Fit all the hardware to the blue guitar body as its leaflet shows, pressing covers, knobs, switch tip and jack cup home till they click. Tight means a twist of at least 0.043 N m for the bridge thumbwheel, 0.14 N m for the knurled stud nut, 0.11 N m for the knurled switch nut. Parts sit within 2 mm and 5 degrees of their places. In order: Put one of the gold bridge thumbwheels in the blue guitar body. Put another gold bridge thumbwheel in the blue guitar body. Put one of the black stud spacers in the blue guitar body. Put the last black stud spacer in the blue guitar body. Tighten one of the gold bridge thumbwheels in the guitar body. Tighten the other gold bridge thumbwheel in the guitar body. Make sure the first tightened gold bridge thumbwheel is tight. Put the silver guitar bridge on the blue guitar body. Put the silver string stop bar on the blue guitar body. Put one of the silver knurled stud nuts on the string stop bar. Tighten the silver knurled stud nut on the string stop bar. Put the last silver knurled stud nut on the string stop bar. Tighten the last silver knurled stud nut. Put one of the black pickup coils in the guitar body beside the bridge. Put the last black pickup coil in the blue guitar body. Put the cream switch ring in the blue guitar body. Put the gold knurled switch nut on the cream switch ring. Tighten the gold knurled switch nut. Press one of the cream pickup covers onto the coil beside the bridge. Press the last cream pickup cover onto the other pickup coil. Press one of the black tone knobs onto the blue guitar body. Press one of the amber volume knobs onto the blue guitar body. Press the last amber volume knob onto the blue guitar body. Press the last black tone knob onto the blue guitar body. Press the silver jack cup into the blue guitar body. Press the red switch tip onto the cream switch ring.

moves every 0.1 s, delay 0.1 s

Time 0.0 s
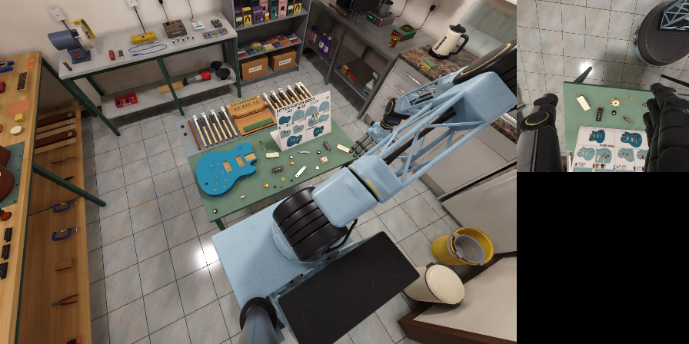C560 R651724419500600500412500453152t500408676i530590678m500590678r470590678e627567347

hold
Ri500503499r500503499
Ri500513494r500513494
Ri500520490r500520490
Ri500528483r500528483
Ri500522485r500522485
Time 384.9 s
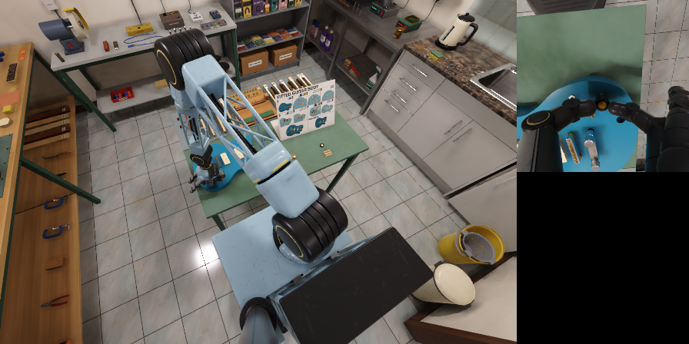C560 R435758383497600498404496472018t500477658i530613666m500519660r470614666e457575376

R500502500
R500503500
R500503500
hold
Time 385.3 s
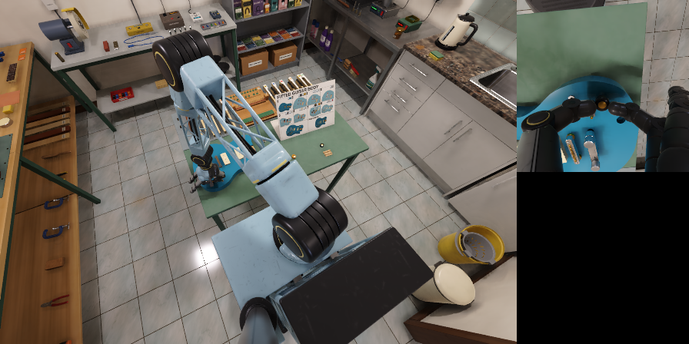C560 R435759383496600499404496472018t500477658i530613666m500519660r470614666e456575375

R500501499
R500501499
R500502500
R500502500
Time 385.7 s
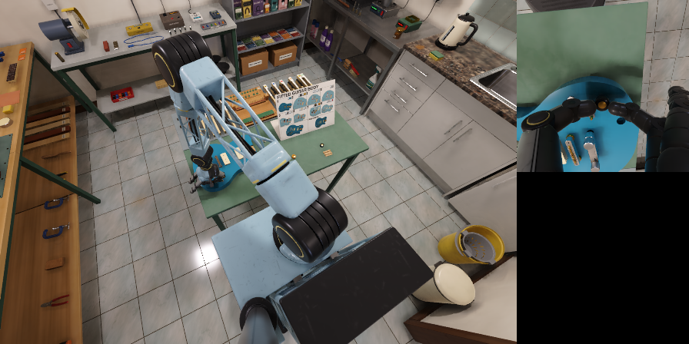C560 R435759383496600499404496472018t500477658i530613666m500519660r470614666e455576375

R500503500
R500503500
R500503500
R500503500
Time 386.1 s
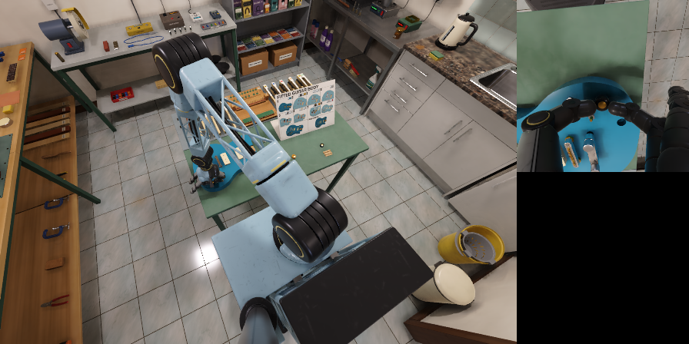C560 R435761383496600499404496472018t500477658i530613666m500519660r470614666e455577375

hold
hold
hold
Rt500504498i500500499m500494497
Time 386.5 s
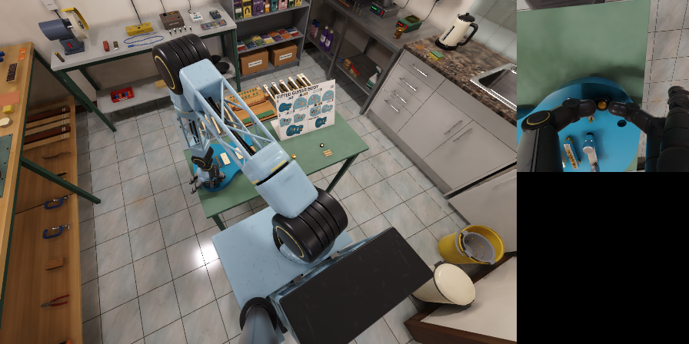C560 R435761383496600499404496472018t500477658i530613666m500519660r470614666e455578376

Rt500507497i500498501m500490495r500496502
R500501500t500509496i500494504m500486493r500493504
R500503500i500492505r500492505
R500505500i500492505r500492505
R500506500i500492505r500492505
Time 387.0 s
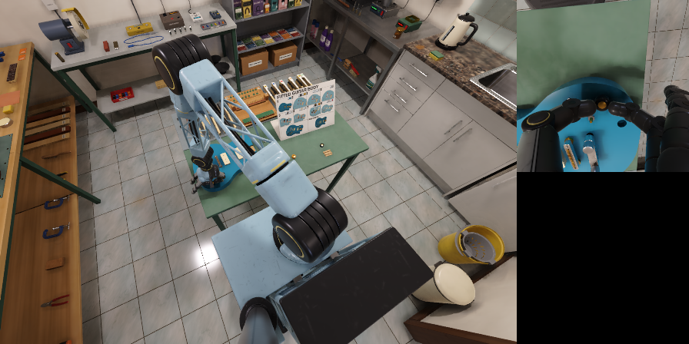C560 R435761383496600499404496472018t500478658i530606671m500519660r470606671e454578376

R500508500i500492504r500492504
R500509500r500493503
hold
Ri500496502r500496502
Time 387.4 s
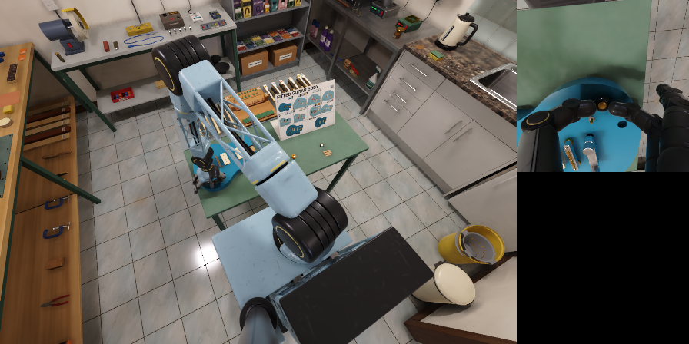C560 R435762383496600500404496472018t500477657i530598675m500519659r470596675e454578376

R500504500
R500501500
R500499500
R500497500
R500497500
